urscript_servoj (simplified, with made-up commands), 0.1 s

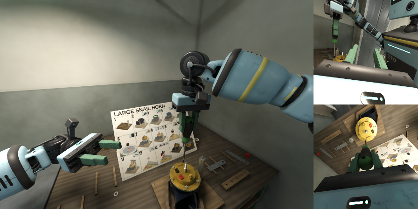R joints 141 20 -88 73 -72 104 -137, 559 -108 259, 0 1 -100, -21 98 1, 32. L joints 99 55 -72 101 1 64 -92, 454 124 248, -30 -93 20, -95 30 0, 46. Torso joints 377. Base. Camera 218 0 470, 94 0 -34, 0 -100 0
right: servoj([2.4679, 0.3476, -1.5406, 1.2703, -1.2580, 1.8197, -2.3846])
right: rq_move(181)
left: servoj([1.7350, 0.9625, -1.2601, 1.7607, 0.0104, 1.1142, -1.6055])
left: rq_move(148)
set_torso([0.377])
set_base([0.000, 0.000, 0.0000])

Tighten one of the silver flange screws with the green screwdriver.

right: servoj([2.4813, 0.3497, -1.5879, 1.2862, -1.2389, 1.7871, -2.3672])
right: rq_move(255)
set_base([0.000, 0.000, -0.0004])
